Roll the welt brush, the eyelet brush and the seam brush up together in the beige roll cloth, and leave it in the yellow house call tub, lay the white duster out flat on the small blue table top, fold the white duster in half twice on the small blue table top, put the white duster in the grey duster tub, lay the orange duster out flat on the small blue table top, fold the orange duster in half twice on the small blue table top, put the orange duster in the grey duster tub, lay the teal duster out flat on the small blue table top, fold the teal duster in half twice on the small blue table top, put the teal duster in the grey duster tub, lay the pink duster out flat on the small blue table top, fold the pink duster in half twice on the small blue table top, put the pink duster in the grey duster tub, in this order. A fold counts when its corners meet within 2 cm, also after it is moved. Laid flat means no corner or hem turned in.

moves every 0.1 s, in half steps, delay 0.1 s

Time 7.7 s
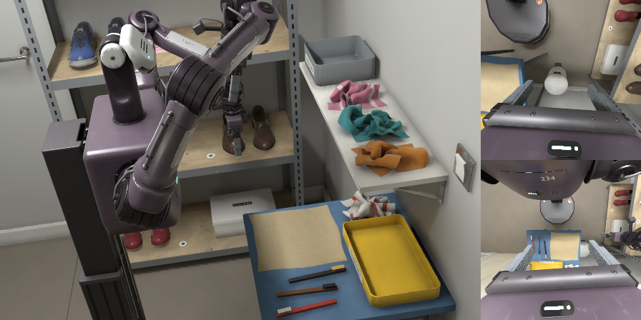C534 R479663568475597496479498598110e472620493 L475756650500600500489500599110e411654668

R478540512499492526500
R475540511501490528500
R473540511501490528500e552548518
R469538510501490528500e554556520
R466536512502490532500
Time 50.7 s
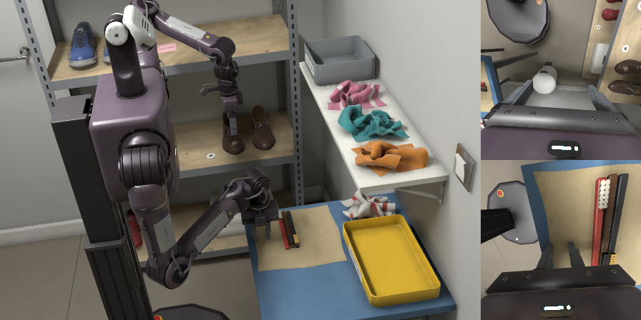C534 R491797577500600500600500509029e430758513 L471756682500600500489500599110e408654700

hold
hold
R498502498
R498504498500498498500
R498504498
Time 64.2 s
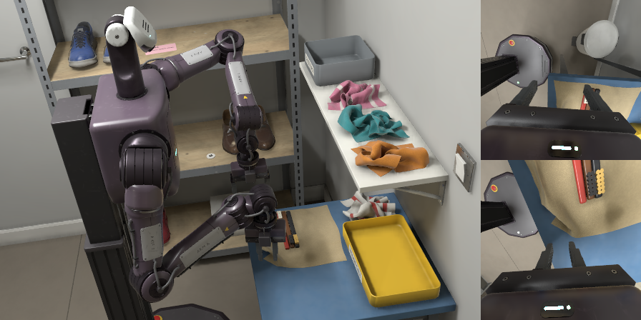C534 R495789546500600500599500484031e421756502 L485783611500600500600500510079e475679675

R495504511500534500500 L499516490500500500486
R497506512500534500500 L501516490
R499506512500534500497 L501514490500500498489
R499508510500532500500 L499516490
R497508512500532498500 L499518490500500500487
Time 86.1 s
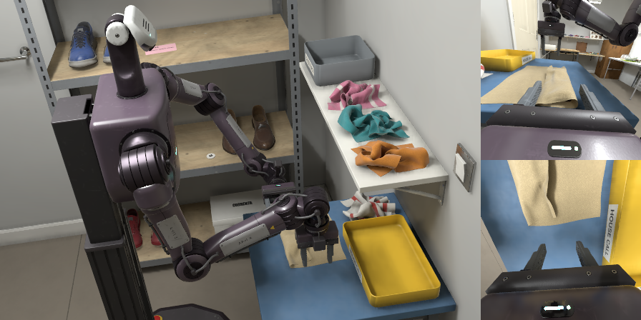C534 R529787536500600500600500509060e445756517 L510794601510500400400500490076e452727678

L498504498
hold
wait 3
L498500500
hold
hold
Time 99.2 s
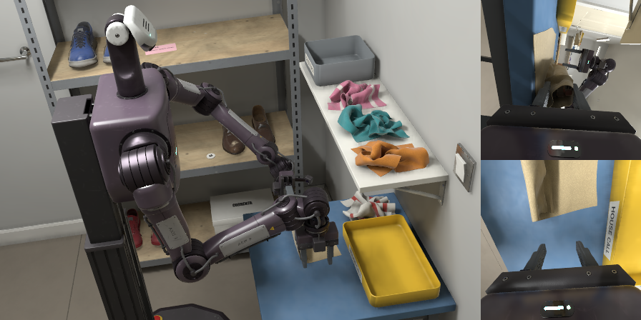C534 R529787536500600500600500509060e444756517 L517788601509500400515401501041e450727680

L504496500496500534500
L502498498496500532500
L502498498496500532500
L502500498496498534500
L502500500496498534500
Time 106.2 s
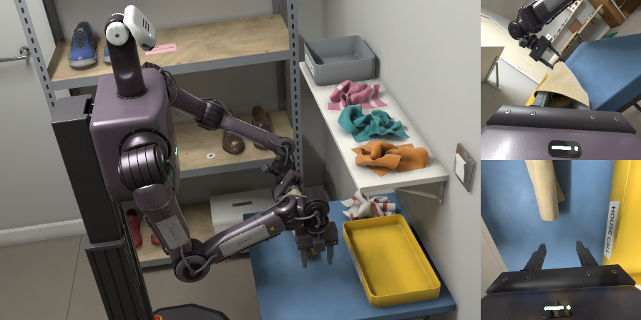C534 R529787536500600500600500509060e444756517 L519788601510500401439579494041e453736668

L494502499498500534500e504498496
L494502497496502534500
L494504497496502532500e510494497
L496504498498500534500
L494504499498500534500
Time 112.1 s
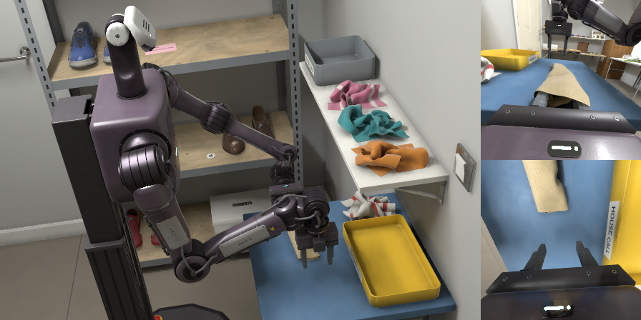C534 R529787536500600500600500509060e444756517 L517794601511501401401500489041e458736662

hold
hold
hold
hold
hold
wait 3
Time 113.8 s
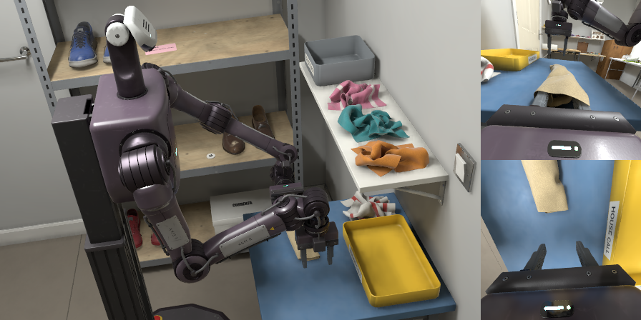C534 R529787536500600500600500509060e444756517 L517794601510501401401500490041e458735662

hold
hold
hold
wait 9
R494500517500500500506
R489498539500500500512
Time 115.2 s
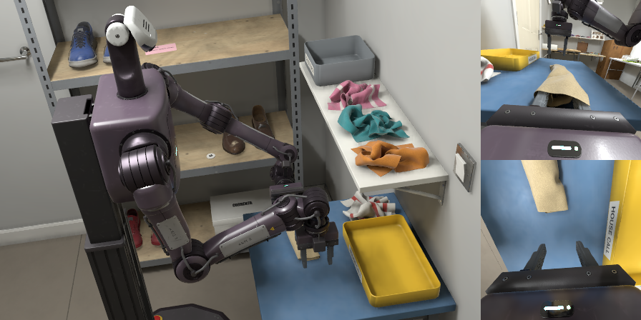C534 R529787537500600500600500509060e444756517 L517794601510501401401500490041e458735662

R484498567
R479498588500500500517
R476498600500498500500
R476496602502498500508
R476498598
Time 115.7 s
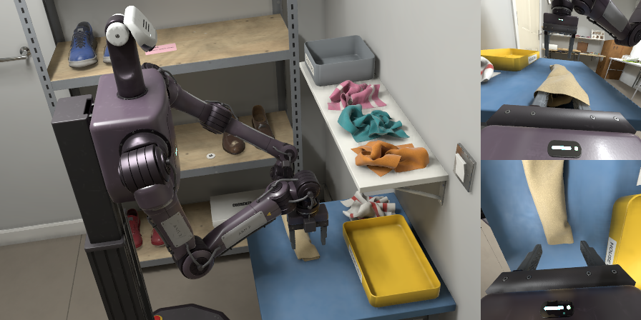C534 R524787561500600500600500510082e447756521 L517794601510501401401500490041e458735662

R477498590
R481500576
R485502563
R486506551
R487512541
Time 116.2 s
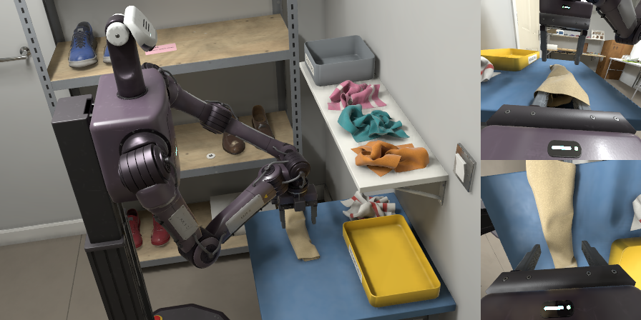C534 R519787582500600500600500510082e450754528 L517794601510500401401500490041e458735662

R491514527
R494516513
R498520504
R500526500
R500526500
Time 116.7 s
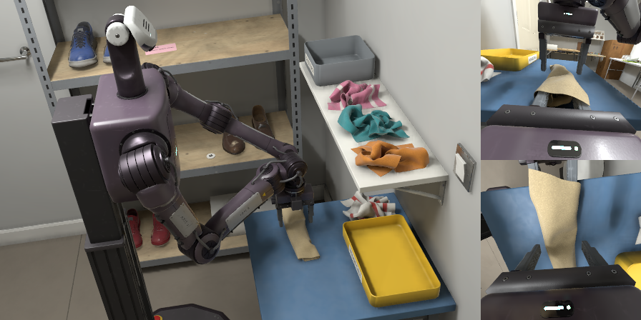C534 R518793586500600500599500510082e449754531 L517794601510500401401500490041e458735662

R498526500500500500497
R498520498
R498512498
R498504498
hold
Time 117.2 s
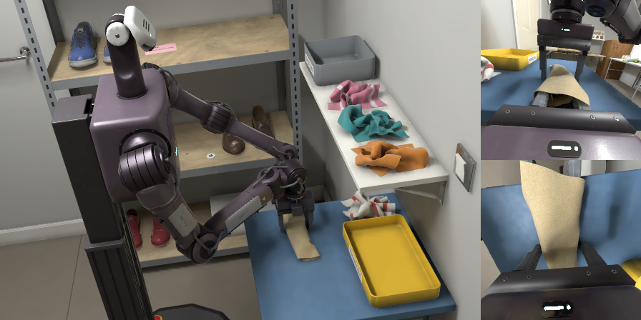C534 R518798586500600500599500510079e448754531 L517794601510500401401500490041e458735662

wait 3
R500498498500500498495
hold
R498500498500500498495
hold
R498498498
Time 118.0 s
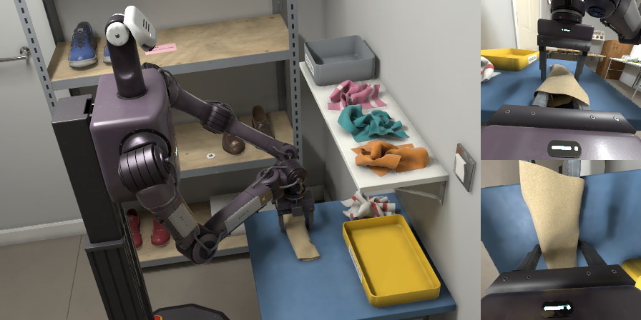C534 R518798586501600500599499510074e448754531 L517794601510500401401500490041e458735662

R500498498500500500495
hold
R498498498500500500495
hold
R498498498500500500494
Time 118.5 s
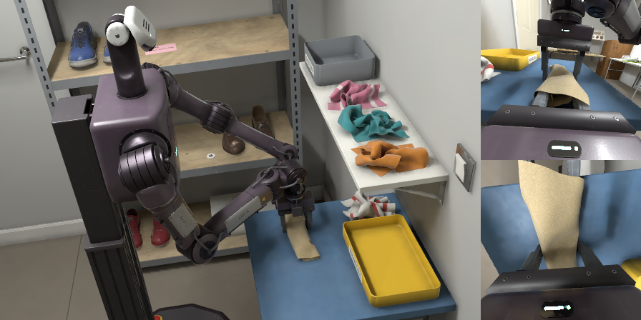C534 R519798586501600500599499510069e448754531 L517794601510500401401500490041e458735662

hold
R498498498500500500495
hold
R498500498500500500496
hold
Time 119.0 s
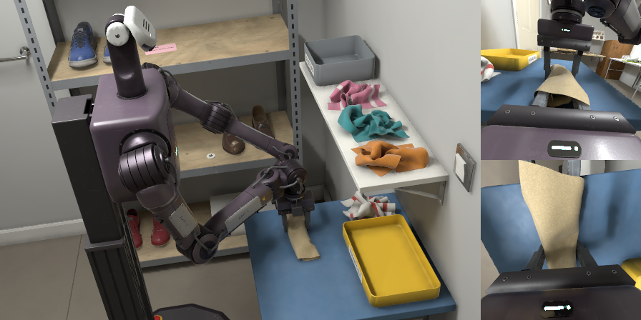C534 R519798586501600500599499510054e448754531 L517794601510500401401500490041e458735662

hold
hold
R498498498500500500495
hold
R498498498500500500497
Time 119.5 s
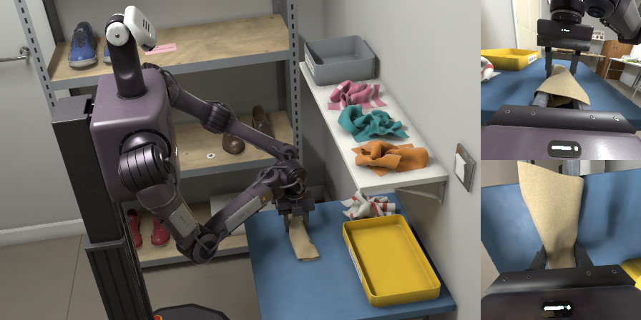C534 R519798586500600500599500510049e449754531 L517794601510500400400500490041e458735662

hold
R498500498500500500495 L495496495
hold
R500498498500500500495
hold
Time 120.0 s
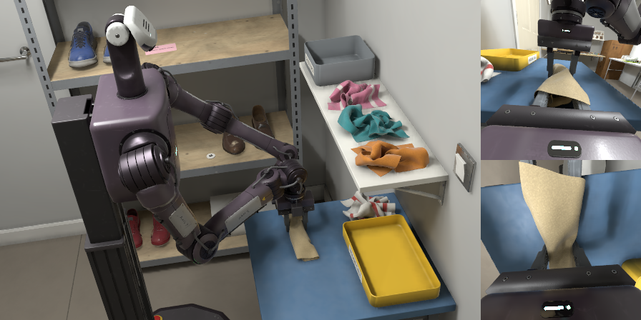C534 R519798586500600499599500510039e449754531 L517794601509500400400499491035e459735662

R498498498502500500497 L496496498500500498494
hold
L496496498
L496496498500498500500
hold
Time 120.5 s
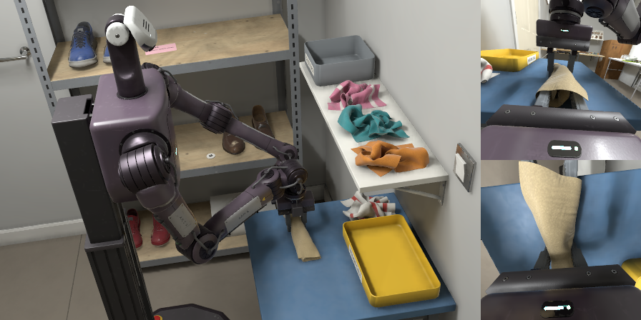C534 R518798586500600500599500510036e448754531 L517794601510500400400500490029e458736662

L496496498500500500494
R498498498500500498503
L498498496500500500496
R498500498 L496498496
hold
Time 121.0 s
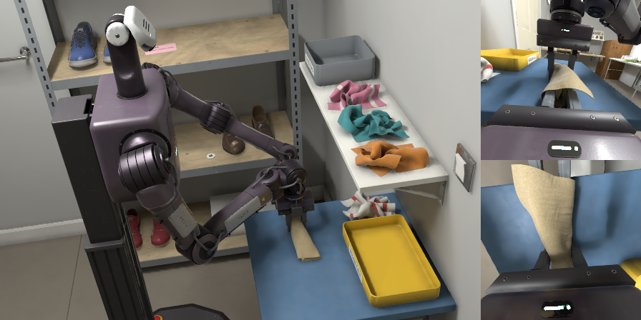C534 R519798586501600500599499510036e448754531 L517794601510500400400500490019e458736662

hold
R498498498500500500497
L496496498500500500495
hold
R498498498500500500509 L496498498500500500497
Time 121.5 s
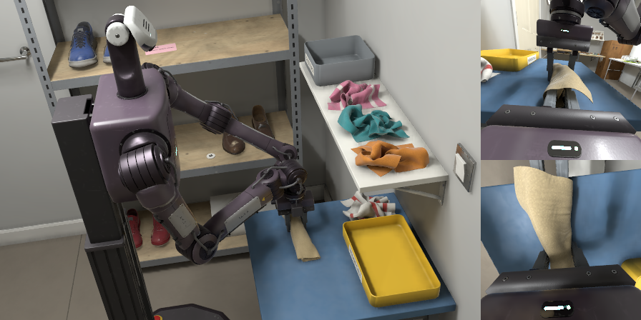C534 R518798586501600500599499510036e448754531 L517794601510500400400500490015e458736662

hold
hold
L496498498502500500496
hold
L494496497500502500505
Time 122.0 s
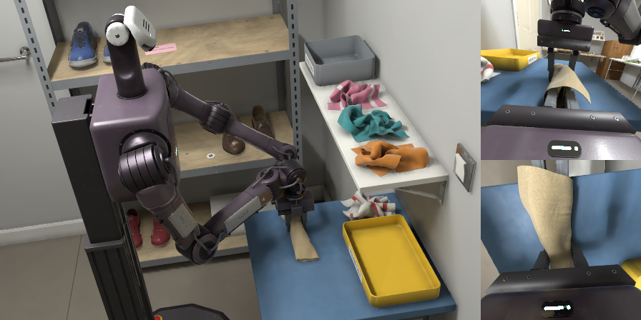C534 R518798586501600500599499510038e448754531 L517794601510500401401499490013e458736662

hold
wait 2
R498498498500500500511
R498498498500500500521
hold
R500498498502500500532
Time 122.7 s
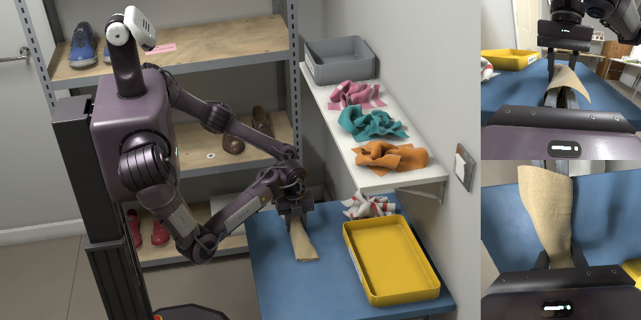C534 R518798586500600500599500510039e448754531 L517794601510500401401499490013e458736662

hold
R498498500500500500511
R498490498
R498482496
R499468494
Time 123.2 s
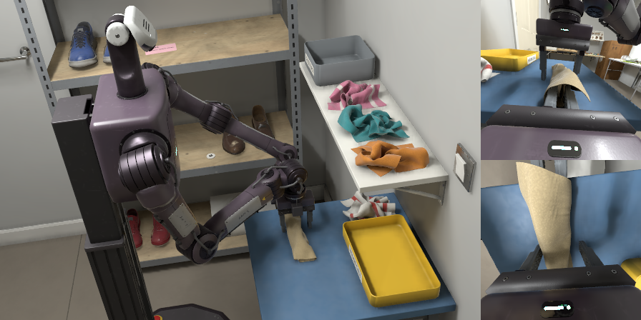C534 R519797586500600500599500510072e449754531 L517794601509500400400499491013e458736662

R499456494
R501452492
R503458488
R511470479
R516484466
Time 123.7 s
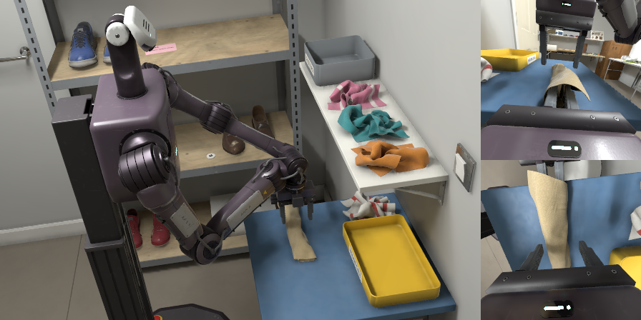C534 R520786584501600500599499510072e452753529 L517794601509500400400499491013e458736662

R527494441
R537498424
R537498426
R529498439
R514498465
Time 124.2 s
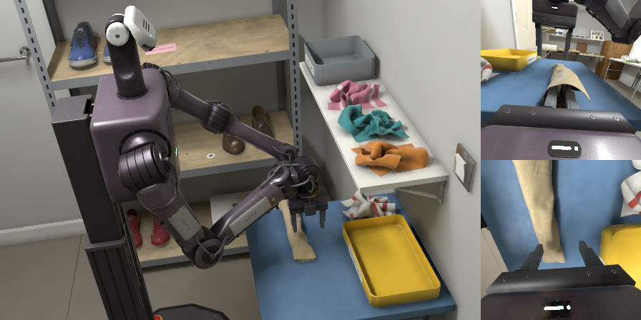C534 R529784567500600501599500510072e453754525 L517794601509500400400499491013e458736662

L496498498
hold
hold
hold
hold
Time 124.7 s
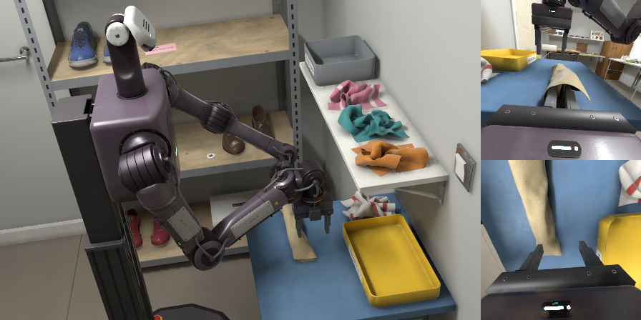C534 R530784565500600500599500510072e453754524 L517794601510500400400499490013e458736662

L496496498501498494500
L496496498501498488500
L492496497502500482500
L490494497503500476500
L486494496504500470500
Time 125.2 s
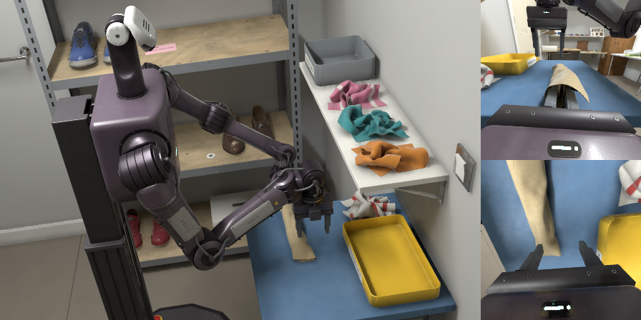C534 R530784565500600500599500510072e453754524 L516794601510500401401513490013e455737664

L486492496504500468500
L486492496504500468500
L486492496504500466500
L486494496504500466500
L486494498504500466500
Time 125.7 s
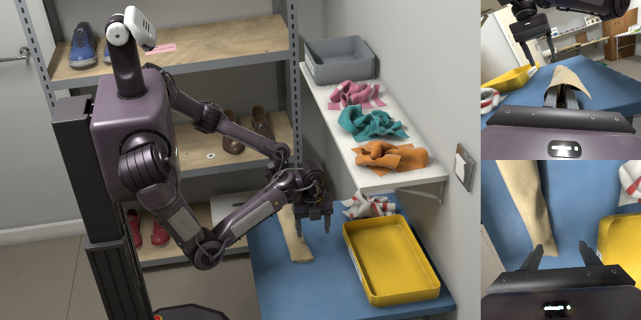C534 R530784565500600500599500510072e453754524 L513793600510501401410543491013e448738669

L486494496502500466500
L486494496502500468500
L486494496504500468500
L488492499504500466500
L486494496504500466500
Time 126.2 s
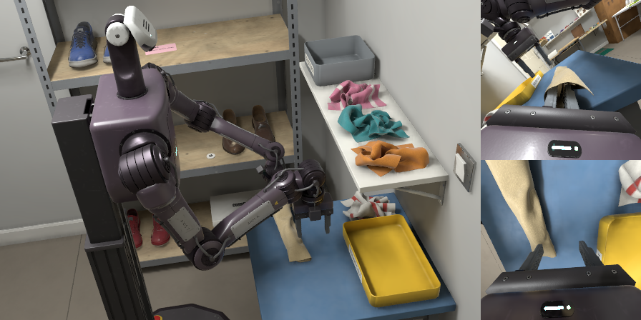C534 R530784565500600500599500510072e453754524 L510791600510500401429570493013e443739673

L486494496504500466500
L486494496504500466500
L486496496504500468500
L486498496504500468500
L488498497502500466500
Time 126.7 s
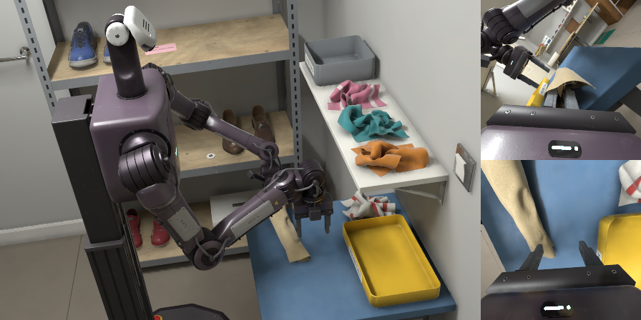C534 R530784565500600500599500510072e453754524 L506791600511501401454589496013e439738676

L488498497502500466500
L488498499504500466500
L486498496504500466500
L486498496504500468500
L486498496504500468500
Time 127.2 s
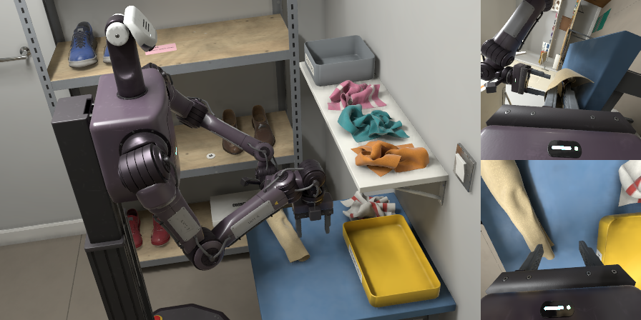C534 R530784565500600500599500510072e453754525 L503791599510500401485599499013e436737678

L486498498504500466500
L486498496502500466500
L488498497502500466500
L488496497504500466500e501488512
L488498497504500468500e499488512
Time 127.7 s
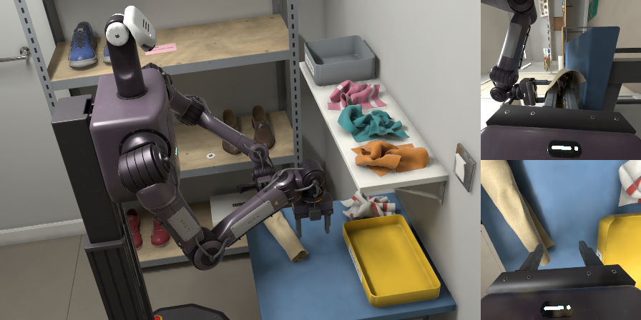C534 R530784565500600500599500510072e453754525 L500791599510500401517598502012e434735681

L488498497504500466500
L486498496504500466500
L486498496504500466500
L488500499504500466505
L488498497502500468500
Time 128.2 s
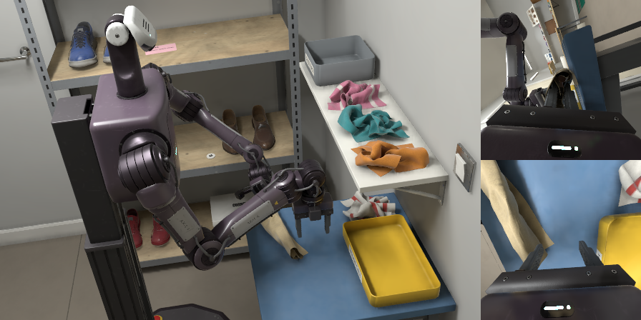C534 R530784565500600500599500510072e453754525 L497791599511501401548588506012e433733684

L486498496502500468500
L486498496504500466500
L488498497504500466500
L488498497504500466500
L488498499504500466500
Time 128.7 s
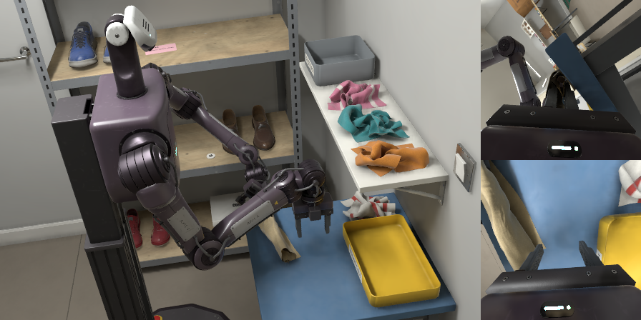C534 R530784565500600500599500510072e453754525 L494791598511500401573568508012e431732686

L486498498504500468500
L486500496504500468500
L488500497502500466500
L486498496504500466500
L486498496504500466500
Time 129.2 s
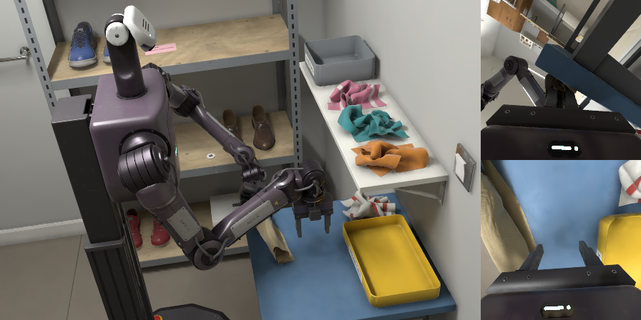C534 R530784565500600500599500510072e453754525 L491790598511500401591541510012e430730688

L486500496504500466500
L488500497504500468500
L488500497504500468500
L488500497504500470500
L490500499503500474500
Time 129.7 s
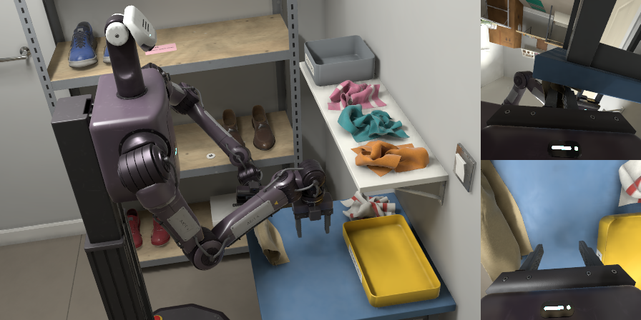C534 R530784565500600500599500510072e453754525 L488790597511500401599511511012e429728689

L492500499502500480500
L494500497501502488500
L496500498501500494500
hold
hold
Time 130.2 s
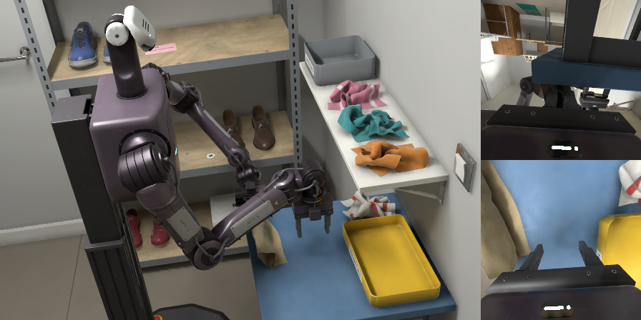C534 R530784565500600500599500510072e453754525 L487790597511500401599499511012e429728690

hold
L496500498502502502505
L500500498502498500505
L498502500500498500505
hold
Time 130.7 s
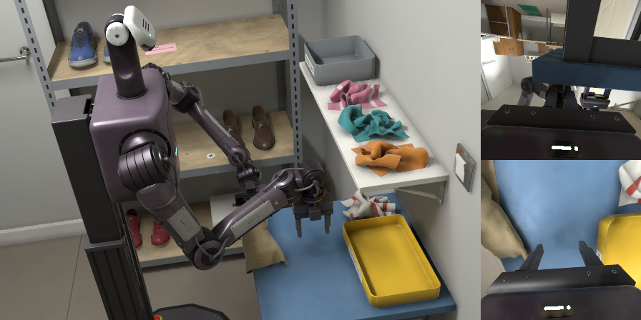C534 R530784565500600500599500510072e453754525 L487790597509500400600500509013e430728689

L500500498502498500505
hold
hold
hold
hold
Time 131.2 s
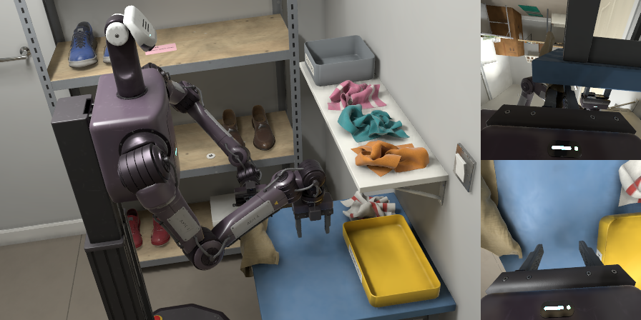C534 R530784565500600500599500510072e453754525 L487790597509500400600500509013e430728690

hold
hold
hold
hold
hold
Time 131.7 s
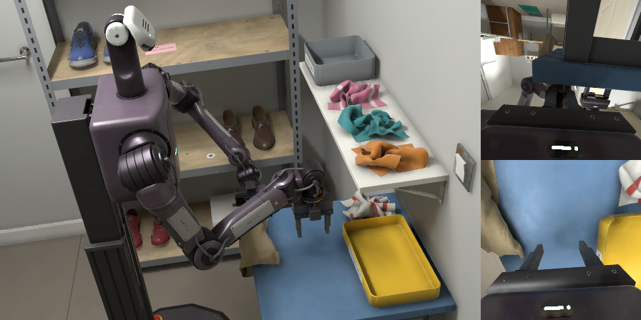C534 R530784565500600500599500510072e453754525 L487790597509500400600500509014e430728690

L500500498500498500505
hold
hold
hold
hold
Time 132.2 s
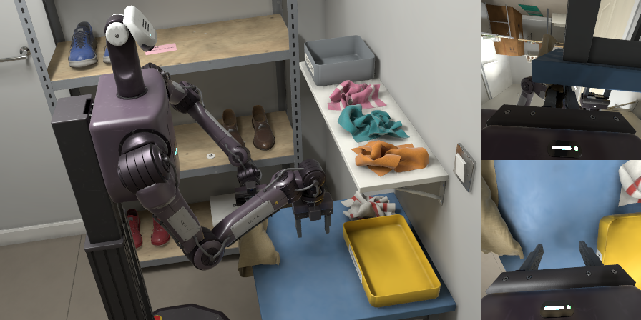C534 R530784565500600500599500510072e453754525 L487790597509500400600500509014e430728689

hold
hold
hold
L498500498500496500505
hold
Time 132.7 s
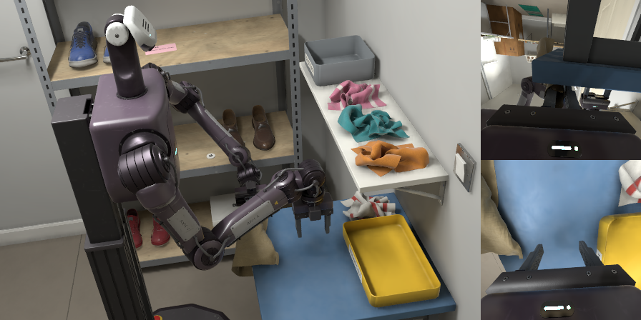C534 R530784565500600500599500510072e453754525 L487791597509500400600500509015e430728689

hold
L500498498500498498505
L500500498500500500505
hold
hold
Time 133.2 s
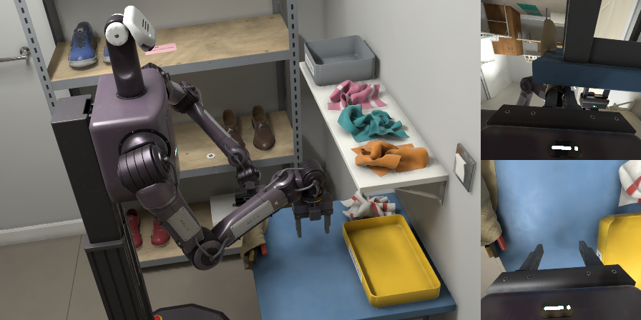C534 R530784565500600500599500510072e453754525 L487791597510500400600500510012e430728689

hold
L498500500502498498505
hold
hold
hold
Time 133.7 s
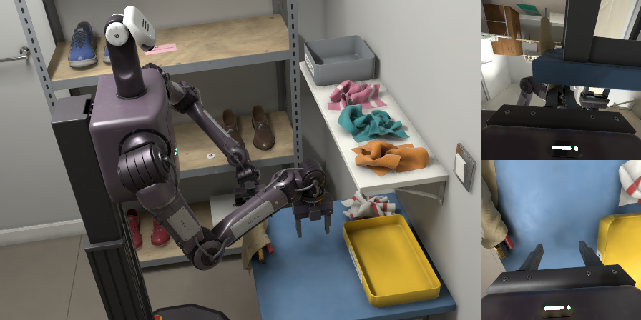C534 R530784565500600500599500510072e453754525 L487790597511500401599500511010e429728690

hold
hold
hold
hold
hold
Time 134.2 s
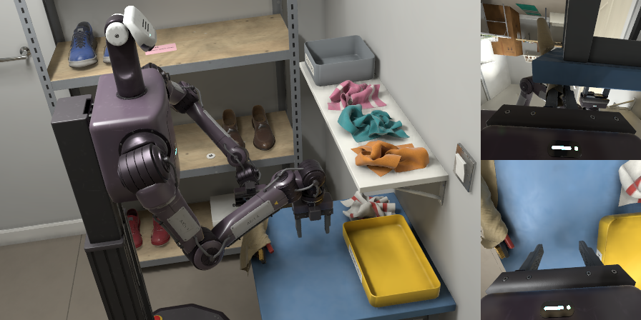C534 R530784565500600500599500510072e453754525 L487790597511500401599500511010e429728690

hold
hold
hold
hold
hold
